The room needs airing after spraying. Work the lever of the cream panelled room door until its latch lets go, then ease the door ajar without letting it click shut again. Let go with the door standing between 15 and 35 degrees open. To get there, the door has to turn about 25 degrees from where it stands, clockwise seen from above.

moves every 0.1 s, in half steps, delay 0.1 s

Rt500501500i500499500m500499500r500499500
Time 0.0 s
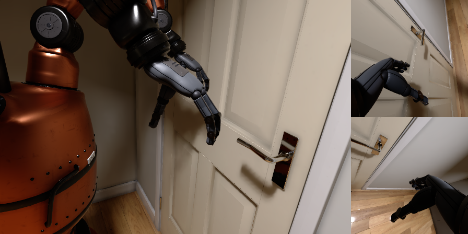C523 R507545336500600500596500471080t513490603i518589604m503590605r489590602e427449322 L516556429500600499405501530081t513510603i518411604m503411605r489410602e450448455

R507504510499498498500t500505501i500495501m500495500r500495500 L493500513499500498500
R520512528497492495500t500504501i500493501 L481500533498500496500
R531518545496488493500t500507501i500494501m500495500r500495500 L472500554497500495500
R538524554493486492500m500495500r500495500 L465502566497500495500
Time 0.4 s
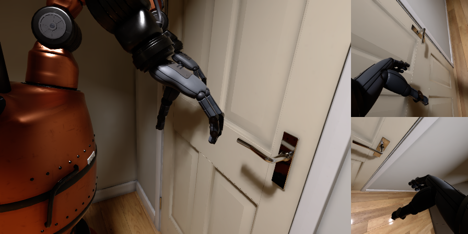C523 R509547340502600499597497474078t513494604i518583605m503585605r490585602e429450323 L513556434502600499405503530081t513510603i518411604m503411605r489410602e448449458

R546528559493484490500t500507501i500498500m500499500 L459502572499500494500
R551528566493482488500t500501500i500500499m500499500r500499500 L450502577499500494500
R553530569493482488500t500506500i500497500m500498500r500499500 L445502580497500495500
R554530571492480489500t500498500i500501500m500499500 L440502578498500496500
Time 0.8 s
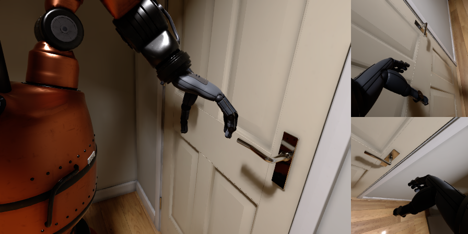C523 R520553353510599494598489487069t513500605i518580605m503583605r490581602e440456328 L504557450507600498405507530081t513510603i518411604m503411605r489410602e439448462

R554530571492480489500i500501500m500499500 L434500576499500498500
R554530571493482488500i500501500 L430498572
R556528570493482488500 L427498567501502502500
R555528568493480488500e544548544 L424498561501502506500
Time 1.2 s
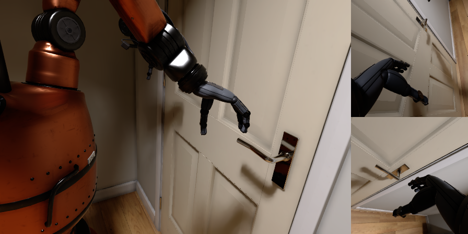C523 R532559369520598491598480502070t513498605i518581605m503581605r490581602e453465336 L489557466509600497405509530081t513510603i518411604m503411605r489410602e433446462

R555528568493482488500e540548544 L424496557502500508500
R550524564493484490500 L428494548502500508500
R543520554493486492500 L435494540502500508500
R533516539496488493500 L450496529504500507500
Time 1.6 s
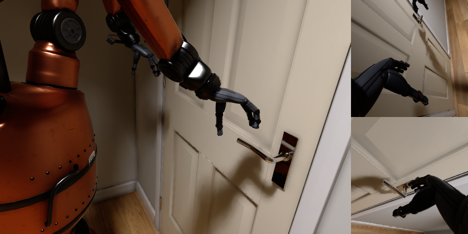C523 R543565384529595489595473516071t513498605i518581605m503581605r490581602e461476345 L473556478503600498405504530081t513510603i518411604m503411605r489410602e429444460

R521510527497492495500 L467498520503500505500
R512504514 L485498510
L495500503
hold
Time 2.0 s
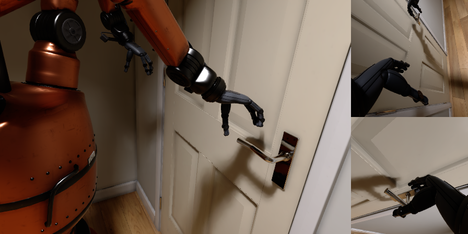C523 R547567389532594488593471521071t513498605i518581605m503581605r490581602e464481350 L466556481500600499405500530081t513510603i518411604m503411605r489410602e427444459

hold
hold
R512514501i500498500m500498500r500498500
R525532500t500510500i500488500m500488500r500488500
R530546500m500488500
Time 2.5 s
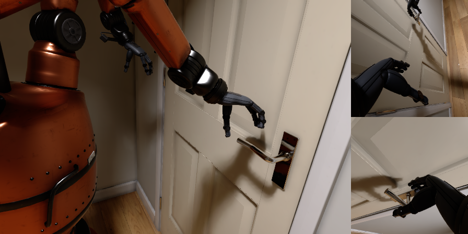C523 R549569389532594489593471521069t513498605i518579605m503580605r490579602e465483350 L466556481500600499405500530081t513510603i518411604m503411605r489410602e427444459

R527550499t500509499i500489500m500488500r500488500
R520552496t500508499i500489500m500488500r500488500
R515552494t500509500i500490500m500489500r500495500
R512548493t500511500i500494500m500495500r500495500
